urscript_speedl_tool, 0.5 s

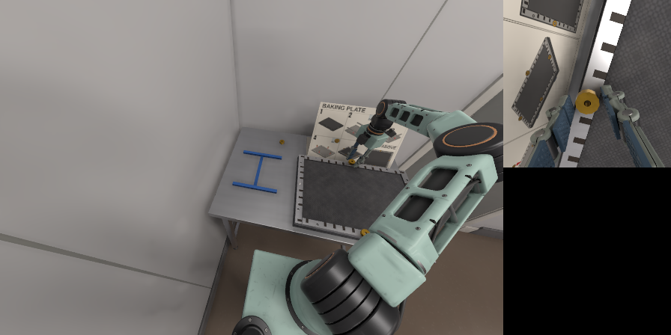R 503 629 539, 0 100 -1, 31 -1 -95, 39. Base. Head 12 52. Camera 714, 0 79 62, 100 0 0

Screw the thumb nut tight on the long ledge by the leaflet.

speedl(in_tool([0.000, 0.000, 0.000, 0.00, 0.00, 0.00]), a=5)
rq_move(255)
set_base([0.000, 0.000, 0.000])
set_head([0.00, 0.00])
